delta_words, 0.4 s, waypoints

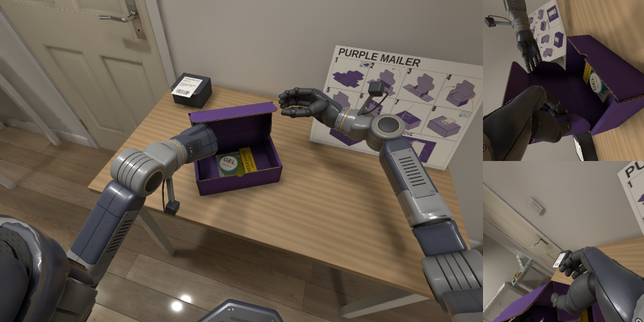R 113 390 488, -99 11 0, 0 2 100, 41, tips 15 18 124, 21 74 126, 4 74 126, -13 75 122, -27 76 109. L -111 461 425, -21 57 79, -96 3 -28, 0, tips 16 -38 124, 21 -52 126, 5 -50 125, -12 -49 122, -28 -49 109. Base. Head 12 52. Camera 1385, 0 79 61, 100 0 0

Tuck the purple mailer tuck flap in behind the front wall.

R right 12 down 16 near 34 tipnear 2 cw 26 tipright 6 close 4t500502500i500499500m500499500r500499500l500499500 L right 0 tipaway 0 open 1t501481493i499511495m500505497r500502498l500500500 B500500500
